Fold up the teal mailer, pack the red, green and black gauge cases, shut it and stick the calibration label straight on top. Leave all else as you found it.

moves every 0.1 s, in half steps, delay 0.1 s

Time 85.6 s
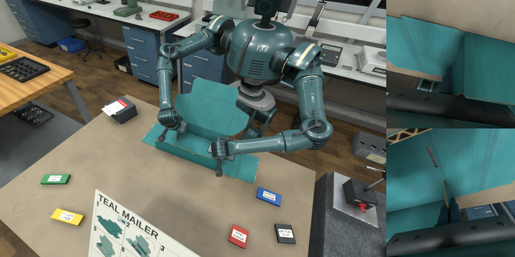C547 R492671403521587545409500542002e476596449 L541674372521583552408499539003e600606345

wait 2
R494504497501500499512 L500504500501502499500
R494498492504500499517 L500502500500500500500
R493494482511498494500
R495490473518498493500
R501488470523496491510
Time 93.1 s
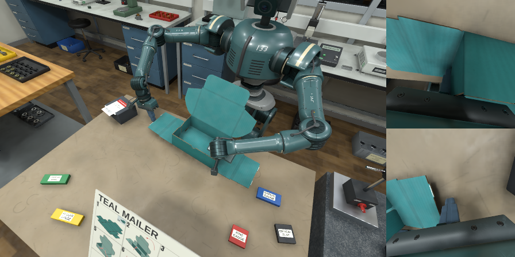C547 R454677426522597486419526553000e457595502 L542674372524583551416491554003e600607345

R527460481501498496500 L500500500501500499500
R525438483503498491500 L499500501499500496500
R531430480503496489500 L497500503499500496500
R535430476503496489500 L496500504500502497500
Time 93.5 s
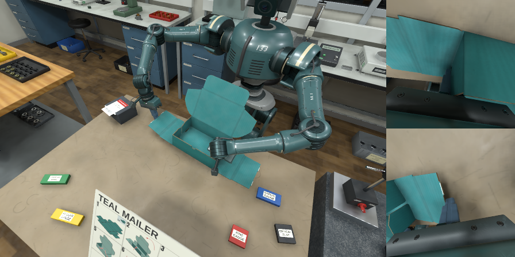C547 R460670422524596487420527553000e457593500 L542674372526583550416494554003e599606345

R541434473503498489500e501470476 L497500503499502496500
R546438470503498489510e501476473
R549444467504496487509e502484466 L499500501497500497500
R553454465506494486519e504488459 L499500501497502497500
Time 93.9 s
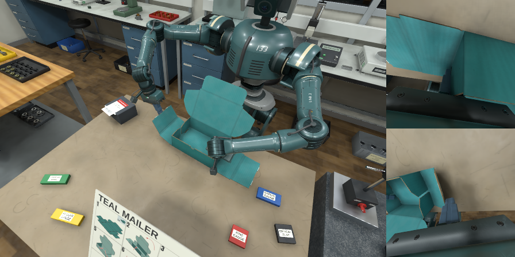C547 R468656417531594489421532552001e457587496 L542674372528583549416497554003e597606346

R556462463506494486500e507488453
R559468460506496486523
R556486463506496486500
R552502464504496487523
